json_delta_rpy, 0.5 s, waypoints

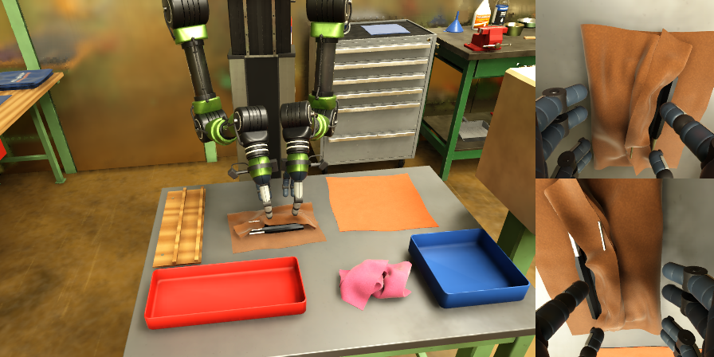R 516 27 910, -1 11 -99, -99 -15 -1, 69, tips 0 -43 145, 12 43 147, -12 43 147. L 503 98 910, 2 -11 -99, 99 16 0, 68, tips 0 43 145, 12 -43 147, -12 -43 147. Base. Camera 1395 76 1560, -84 -4 -54, -3 100 -4

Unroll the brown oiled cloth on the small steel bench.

{"right": {"position": {"x": 11.1, "y": -41.7, "z": 26.0}, "rotation": {"roll": -3.9, "pitch": -0.6, "yaw": 0.0}, "grip": 0.45, "thumb": {"thumb_x": 0.0, "thumb_y": 6.7, "thumb_z": 0.0}, "index": {"index_x": 0.0, "index_y": -7.7, "index_z": 0.0}, "middle": {"middle_x": 0.0, "middle_y": -7.7, "middle_z": 0.0}}, "left": {"position": {"x": 3.6, "y": 16.1, "z": 26.0}, "rotation": {"roll": 3.9, "pitch": 0.7, "yaw": 0.0}, "grip": 0.45, "thumb": {"thumb_x": 0.0, "thumb_y": -6.4, "thumb_z": -0.1}, "index": {"index_x": 0.0, "index_y": 6.5, "index_z": -0.5}, "middle": {"middle_x": 0.0, "middle_y": 6.5, "middle_z": -0.5}}, "base": {"forward": 0.1, "left": -0.4, "turn_left": 0.0}}
